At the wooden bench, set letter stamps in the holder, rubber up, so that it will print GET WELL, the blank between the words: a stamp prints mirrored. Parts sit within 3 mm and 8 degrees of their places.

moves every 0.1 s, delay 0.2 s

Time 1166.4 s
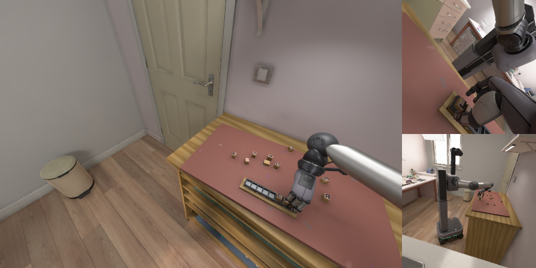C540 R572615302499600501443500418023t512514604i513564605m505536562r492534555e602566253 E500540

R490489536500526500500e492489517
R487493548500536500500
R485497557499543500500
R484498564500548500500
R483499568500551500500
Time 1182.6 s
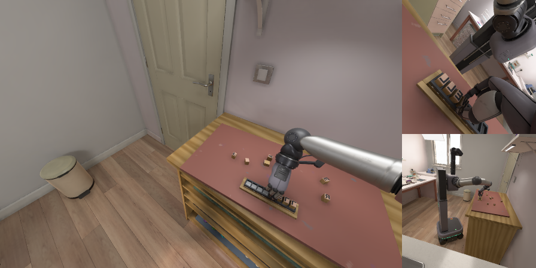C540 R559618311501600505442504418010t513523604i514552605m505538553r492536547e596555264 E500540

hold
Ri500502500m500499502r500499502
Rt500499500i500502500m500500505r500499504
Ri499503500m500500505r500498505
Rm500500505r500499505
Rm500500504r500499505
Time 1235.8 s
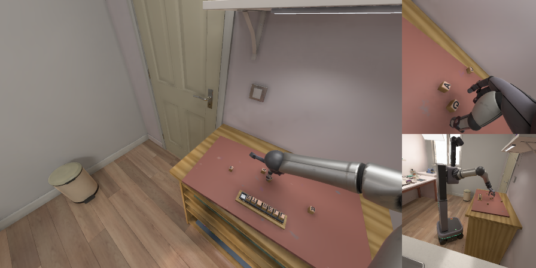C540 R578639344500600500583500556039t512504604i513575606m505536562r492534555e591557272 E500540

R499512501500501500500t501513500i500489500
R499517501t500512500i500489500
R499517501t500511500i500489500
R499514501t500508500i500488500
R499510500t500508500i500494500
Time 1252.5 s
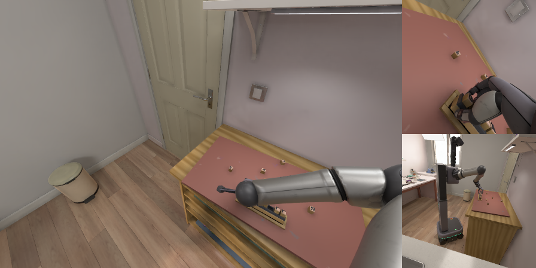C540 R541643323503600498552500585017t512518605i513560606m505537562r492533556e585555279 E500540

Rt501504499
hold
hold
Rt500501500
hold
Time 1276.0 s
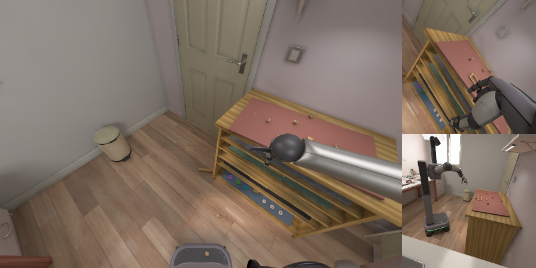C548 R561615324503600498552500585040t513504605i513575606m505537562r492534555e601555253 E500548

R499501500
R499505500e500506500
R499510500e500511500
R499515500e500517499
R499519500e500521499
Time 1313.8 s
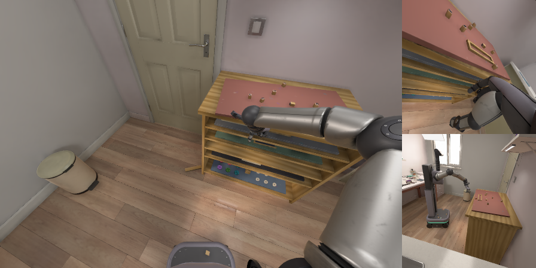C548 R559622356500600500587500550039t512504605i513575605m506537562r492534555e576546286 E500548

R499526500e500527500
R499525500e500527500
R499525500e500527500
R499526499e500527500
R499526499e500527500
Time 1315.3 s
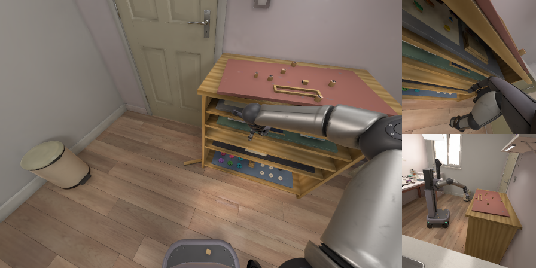C548 R559620356500600500587500550039t512504605i513575605m506537562r492534555e576545285 E500548

R499504498499501501500
R497512493497503504500
R494526486493506508500
R490540477489510512500e499512507
R485554468484514517500e498516510
R480563458480520520500e498521512
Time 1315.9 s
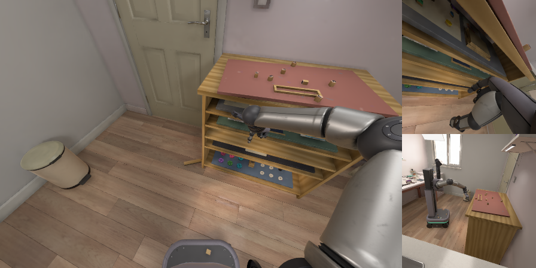C548 R558624354496600497588505547039t512504605i513575605m506537562r492534555e576546286 E500548

R476570449477526523500e499527513
R471572441475532524500e499532513
R468571435473537524500e499534512
R465568432472543522500e499538511
R465564433471548519500e500543509
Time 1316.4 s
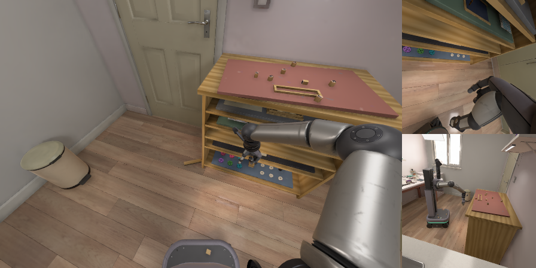C548 R549650335463590476591540512039t512504605i513575605m506537562r492534555e575556291 E500548

R466560435471552514500e500543506
R470556439471554509500e500544504
R475552444471555504500e501544500
R481549449472554500500e500542498
R488547453473552495500e501541495
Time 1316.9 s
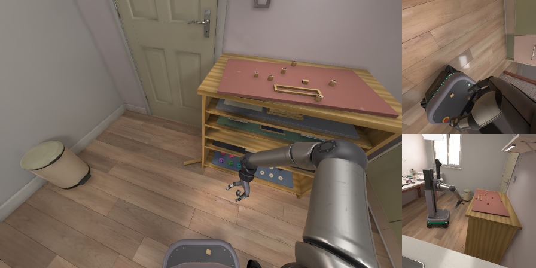C548 R533676308426566484559551437039t512504605i513575605m506537562r492534555e575572295 E500548

R494545457475548492500e500538494
R499541460477543489500e500534493
R503536464480537488500e501529492
R505530469483530489500e500524493
R506524475486523490500e499520494
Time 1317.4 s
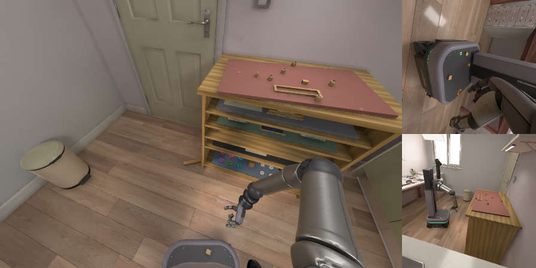C548 R528697289430570514498517401039t512504605i513575605m506537562r492534555e575590293 E500548

R505517481490516493500e499513496
R503510489494510495500
R502504494
hold
hold
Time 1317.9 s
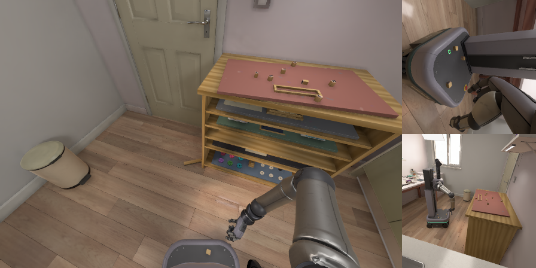C548 R531707280445581520466500406039t512504605i513575605m506537562r492534555e574597291 E500548

hold
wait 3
R500500501
hold
hold
hold
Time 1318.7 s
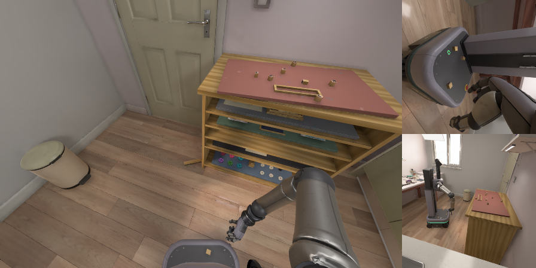C548 R531707279446582520465500406039t512504605i513575605m506537562r492534555e575597291 E500548

R494505495t500502500
R489512489t500505500i500495500m500500499
R481521481t500503500i500497500m499500500
R475528474t500502500i500497500
R469533469t500507500i500493500m500500498r500500498
R467536467t500501500i500498500m500500501r500500501
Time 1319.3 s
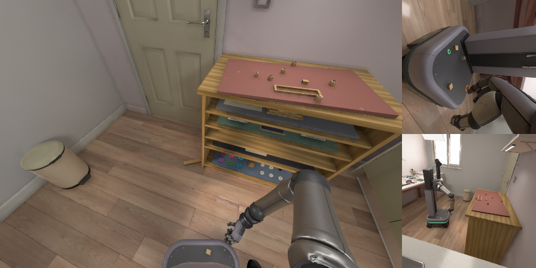C548 R528711277446582520465500406034t512507605i513572605m505537562r492534555e573601290 E500548

R467536466t500505500i500494500m500500499r500500499
R469534468t500498500i500502500m500500501r500500501
R474528474500499500500m500500501
R480521480r500500501
R488512488
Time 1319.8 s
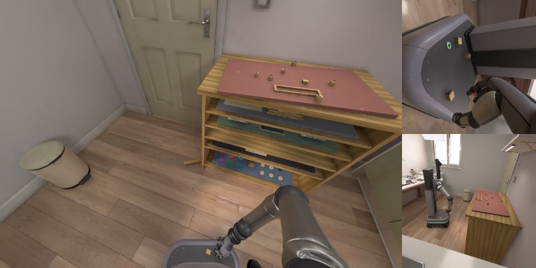C548 R515726263446582520465500406028t512511605i513566605m505537561r492534554e565618285 E500548

R494506494
hold
hold
hold
R498506501t500505500i500496500
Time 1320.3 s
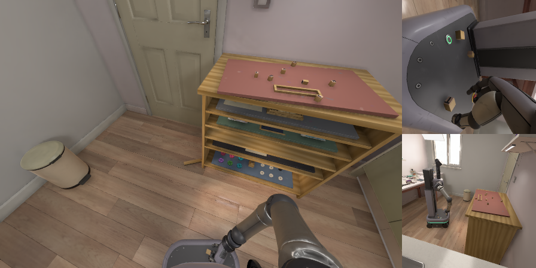C548 R510732258446582519466500406031t512509605i513569605m505537563r492534555e560624281 E500548

R495513502t500513500i500488500
R493518502i500488500
R493519502501501500500t500511500i500488500
R494516502t500502499i500496499
R495512501t501507498i501492498m500500498r500500498
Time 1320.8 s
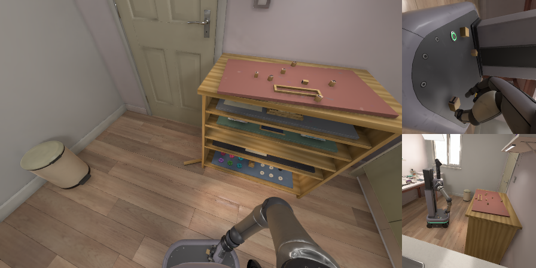C548 R508736259446582519466500406015t512520605i513559606m505536563r492534555e557627280 E500548

R497507501500500500500t500501500i500499500m501500500r500500501
Rt500503500i500496500m500500499r500500499
Rt501506499i501493499m500500498r500500498
Rt501509498i501489497m500500497
Rr500500498
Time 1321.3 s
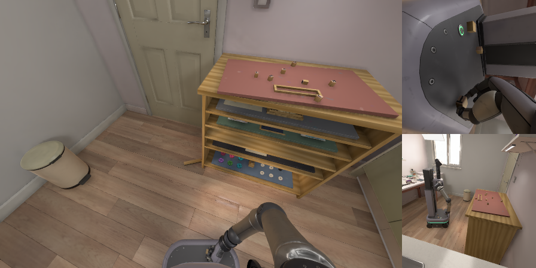C548 R507740259446582520465500406009t512523604i513554605m505536562r492534555e553630277 E500548

Rt502511497i502489497m500500497r500500498
Rr500500498
Rm500500497r500500498
Rr500500498
hold
R501498500m500500498r500501498
R501494499
R502489499
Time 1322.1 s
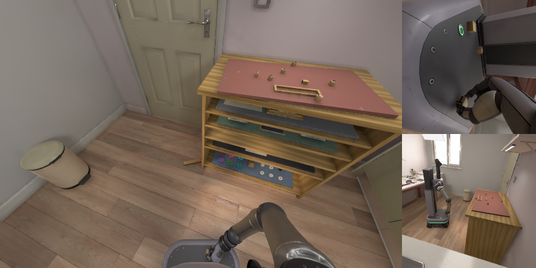C548 R507740259446582520465500406007t513524604i513552605m506537556r492534550e553631277 E500548

R503483498t501510498m500501498r500501498
R505478499
R506475498
R506474498t501509498i501492497
R506475497t500507498i500493498r500501500
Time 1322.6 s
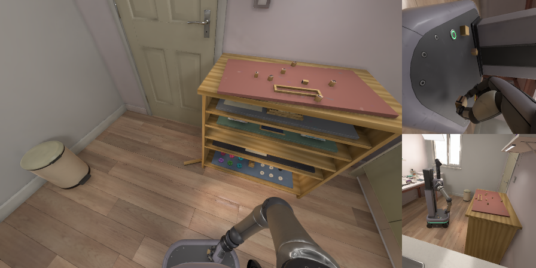C548 R508734259446582520465500406008t513524604i514552605m506538553r492536547e557627280 E500548

R505478498t500505499i500495499m500500501r500500501
R504483498
R502488499m500500502r500499502
Rt501503499i501496499m500500502
Ri501497499m500499503r500499502
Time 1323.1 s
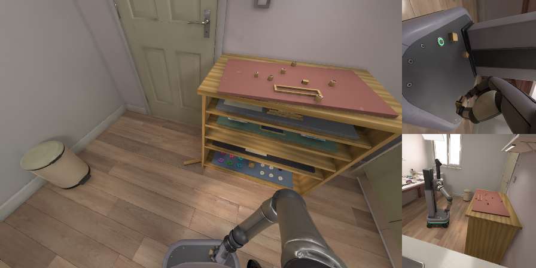C548 R511725258446582520465500406009t513524605i513553606m506538553r492536548e564619284 E500548

Rt500502499i500498499m500499503r500499502
Rm500499503r500499503
R500500500t500506499i500494498r500500502
Rt501510498i502490497m500501499r500501499
Rt501511497i502489496m500500498
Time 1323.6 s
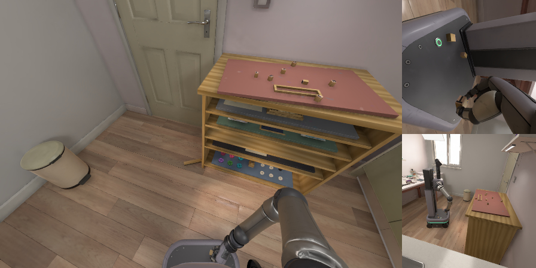C548 R511724258446582520465500406009t513523604i513553605m506536557r492534551e565618284 E500548

Rm500500497
R500500500r500501498
Rt501511497m500500498
Rm500501498r500501498
hold
hold
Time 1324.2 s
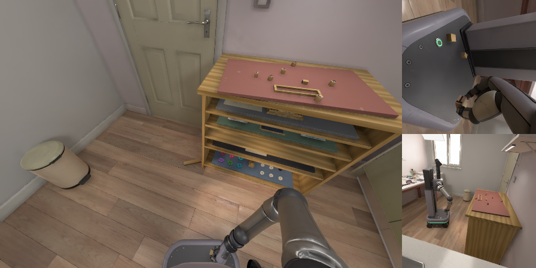C548 R511724258446582520465500406008t513524604i513552605m506537554r492536548e565618284 E500548

R506494506e506494501
R514488514e511485505
R525479526e515474510
R532472535
R539466542
R542463545
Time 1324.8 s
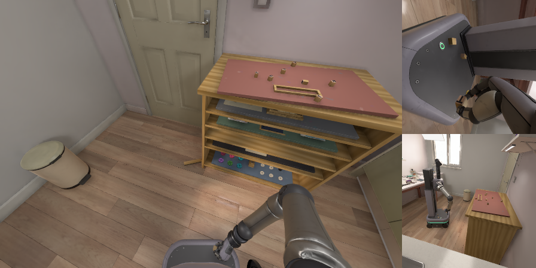C548 R516720263446582520465500406008t513524604i513552605m506537553r492536547e568614286 E500548

R542462544
R540465541
R532471534
R525478526
R514486516
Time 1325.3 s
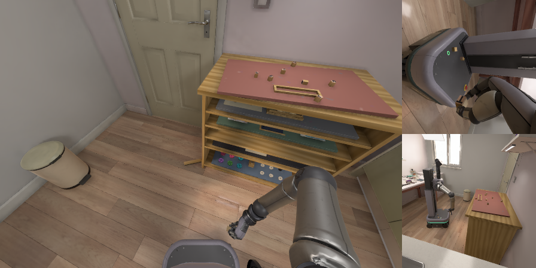C548 R534705281446582520465500406008t513524604i513552605m506537553r492536547e575596291 E500548

hold
hold
hold
R500500500
hold
R500500501
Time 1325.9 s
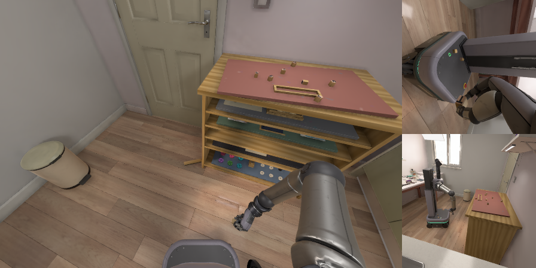C548 R539700286446582520465500406008t513524604i513552605m506537553r492536547e576590292 E500548

R498500506501500498500
R496500516503500496500
R494499529507499494500
R493498541510498491500e477488517
R493496552513497488500e469483521
R493492561517496485500e460477524
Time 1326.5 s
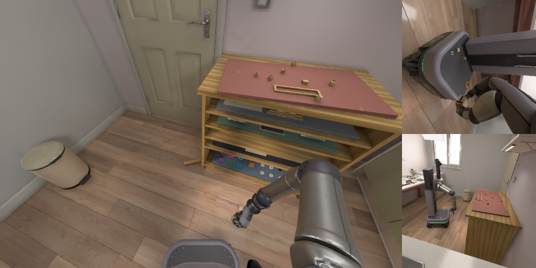C548 R538701291449583522466504406008t513524604i513552605m506537553r492536547e574589294 E500548

R495487568521493482500e452472524
R498481573525490480500e445467522
R501474578530487477500
R505467577534486476500e445463511
R508463570535486477500e458465505
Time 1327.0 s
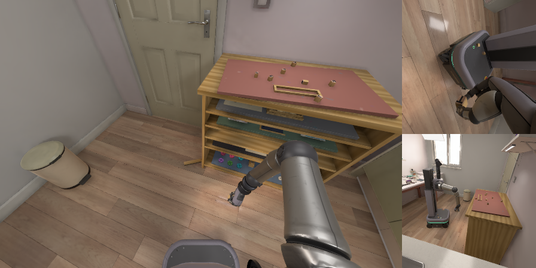C548 R537697317464584540477534409008t513524604i513552605m506537553r492536547e557580303 E500548

R510463557532488480500e476471501
R511467543527490484500e505478497
R510472532522492488500e532485493
R508476523517494490500e547493490
R506478519514496493500e555499486
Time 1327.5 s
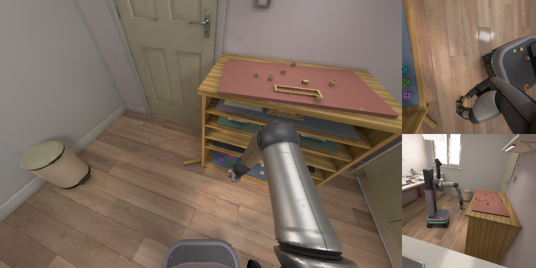C548 R540683346477566571509574434008t513524604i513552605m506537553r492536547e543566305 E500548

R506479516512497494500e553504484
R506481514511497495500e547509484
R506482512510498495500e539508484
R506483511509498496500e531508486
R505485508508499497500e524506488
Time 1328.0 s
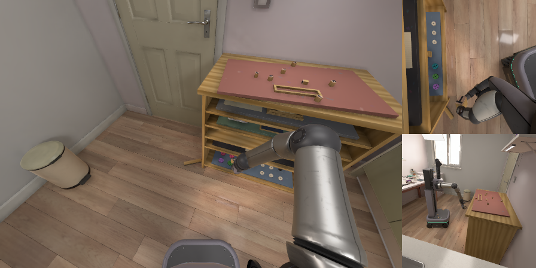C548 R543674355479553582522584451008t513524604i513552605m506537553r492536547e563565300 E500548

R503489505e515503492
R501494503503500499500e508504496
Re504503498
R500499500
hold
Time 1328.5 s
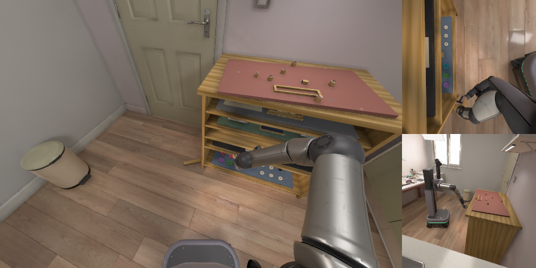C548 R545668358480546587527588460008t513524604i513552605m506537553r492536547e572568296 E500548

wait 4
R499498499
hold
hold
R499499500
hold
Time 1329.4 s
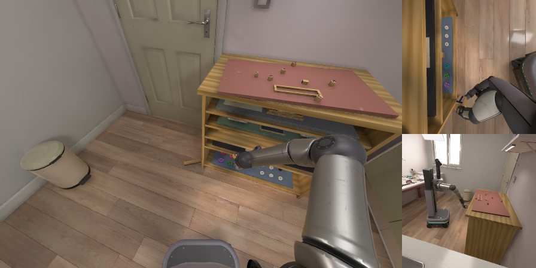C548 R545668358480545587527588460008t513524604i513552605m506537553r492536547e573568295 E500548

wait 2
R500497500500500499500
R501495502499499498500
R503491504497499496500e494490502
R504486506496499494500e491487503
R506482507495499492500e493485501
R507476508493498490500e494484500
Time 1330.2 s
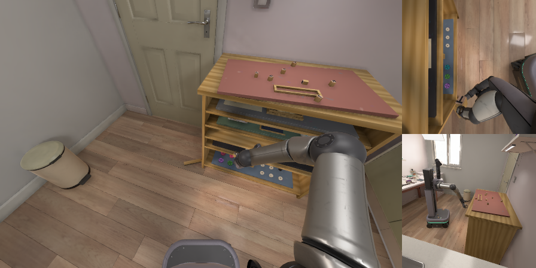C548 R546666359480548586530586459008t513524604i513552605m506537553r492536547e572566296 E500548

R510470508490497486500e499485497
R512462506487494481500e502485495
R513454502484492477500e502485495
R513448497482490473500e500483495
R512445490481489470500e496481496
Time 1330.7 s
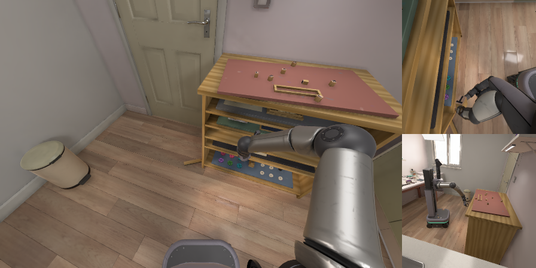C548 R550655362487561578547573450008t513524604i513552605m506537553r492536547e570560295 E500548

R512443484482489467500e494480496
R510443478483489467500e493478495
R508444474485491468500e493477494
R506448472488493472500e495478493
R503455473491495477500e496480492
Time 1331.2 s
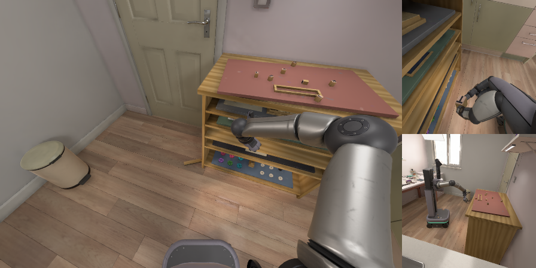C548 R556633356508581558579531446008t513524604i513552605m506537553r492536547e569552293 E500548

R502465477493497482500e497484493
R501477484496498488500e498490495
R500488491
hold
hold
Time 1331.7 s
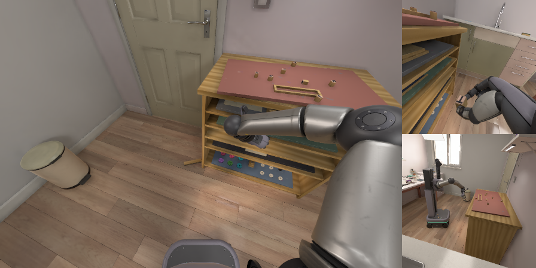C548 R559617346528582550586501450008t513524604i513552605m506537553r492536547e568544290 E500548

hold
R499499500
R499497500e500497500
R499492500e500493500
R499485499e500486500
R499479499e500480500
R499473499e500475499
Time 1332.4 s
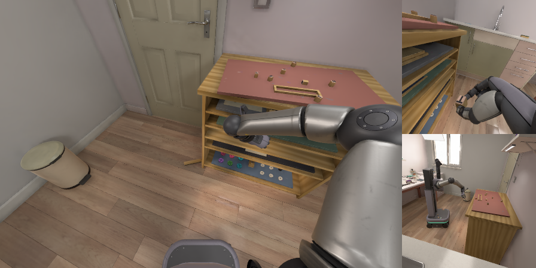C548 R559617346529582550587500450008t513524604i513552605m506537553r492536547e568543290 E500548

R499470500e501473499
R499468500e501471498
R499469500e500472499
R499472499e500473500
R499472499e500473500
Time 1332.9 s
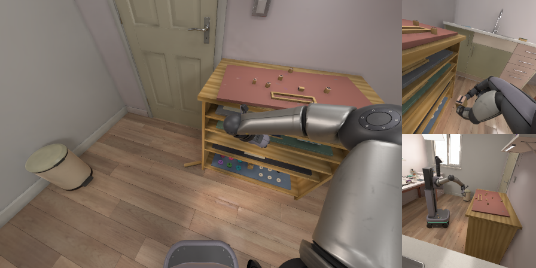C548 R559615346529582550587500450008t513524604i513552605m506537553r492536547e568543289 E500548

R499473499e500473500
R499472499e500473500
R499472500e500473500
R499473500e500473500
R499473500e500474500
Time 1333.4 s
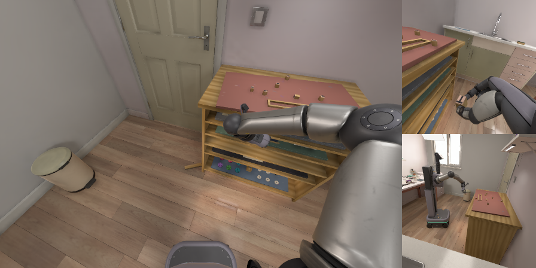C548 R559615346529582550587500450008t513524604i513552605m506537553r492536547e568543289 E500548

R499474499e500474500
R499473499e500474500
R499473499e500474500
R499473499e500474500
R499474499e500474500
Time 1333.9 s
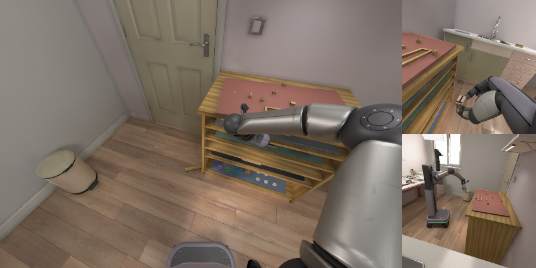C548 R558615346529582550587500450008t513524604i513552605m506537553r492536547e568543289 E500548

R499474499e500474500
R499474500e500474500
R499473500e500474500
R499474500e500475501
R499477499e500476502
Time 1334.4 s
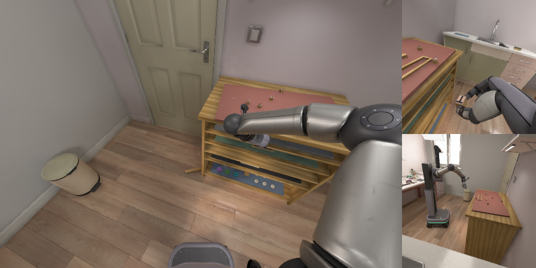C548 R558615346529582550587500450008t513524604i513552605m506537553r492536547e568543289 E500548

R499483499e499480502
R499489499e499487502
hold
hold
hold
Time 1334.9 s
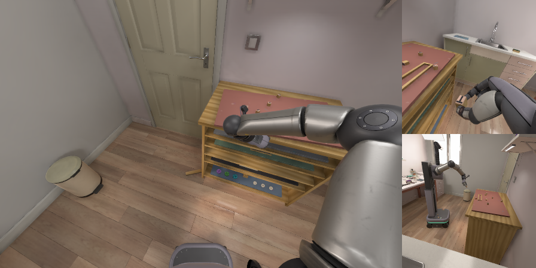C548 R558617346529582550587500450008t513524604i513552605m506537553r492536547e568543290 E500548

hold
B503500499
B510501495
B520501490
B530501485
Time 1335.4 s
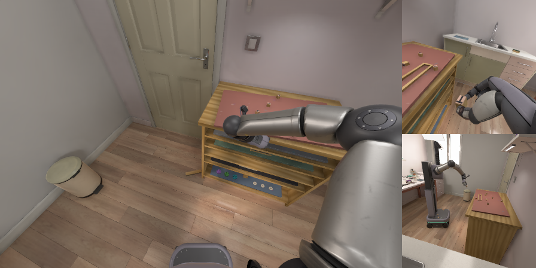C548 R559617346529582550587500450008t513524604i513552605m506537553r492536547e567544290 E500548

B539502481
B546503477
B553502473
B558502470
B563502468
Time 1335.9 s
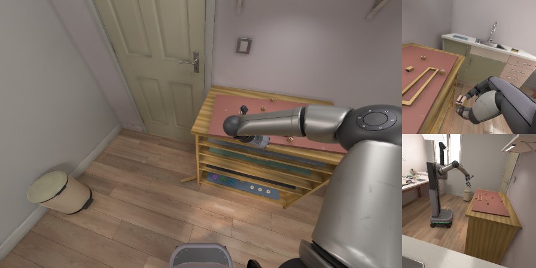C548 R559617346529582550587500450008t513524604i513552605m506537553r492536547e567544288 E500548

B566503467
B567503466
B567502466
B565502467
B562502469
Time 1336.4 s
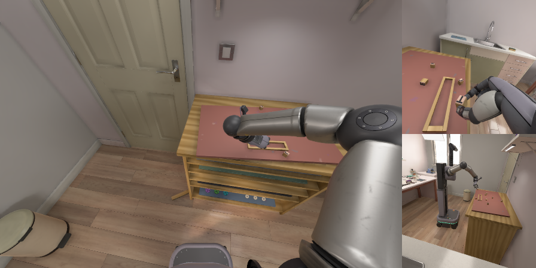C548 R559617346529582550587500450008t513524604i513552605m506537553r492536547e567543287 E500548

B558502471
B553502474
B545503477
B537502481
B529501485
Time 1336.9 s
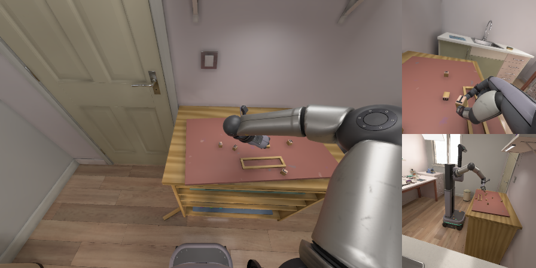C548 R559617345529582550587500450008t513524604i513552605m506537553r492536547e567543287 E500548

B520501490
B509501495
hold
hold
hold
